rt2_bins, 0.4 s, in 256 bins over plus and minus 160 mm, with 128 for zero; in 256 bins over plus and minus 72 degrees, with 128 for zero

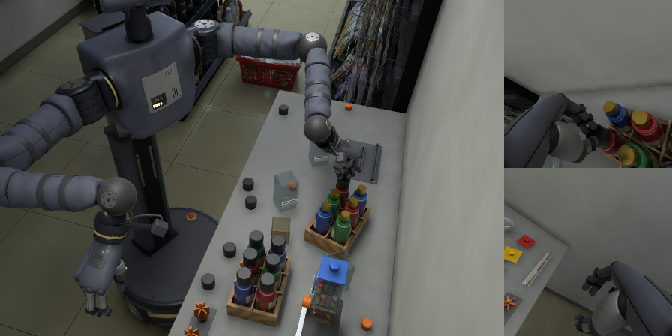R 505 -477 1092, 1 0 -100, 35 -94 0, 38, tips 15 20 125, 23 74 125, 6 74 125, -10 40 66, -22 39 60. L 609 253 979, 2 0 -100, -46 -89 -1, 9, tips 15 -35 124, 24 -59 125, 6 -59 125, -10 -40 66, -21 -39 59. Base. Camera 1015 -645 1927, -47 54 -70, 75 67 2

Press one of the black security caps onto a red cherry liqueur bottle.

0 128 128 128 128 128 128 154 128 128 128 128 128 128 128 128 128 128 128 128 128 128 128 128 129 147 128 128 127 203 128 133 128 129 123 128 128 123 129 128 128 128 128 128 128 128 128 128
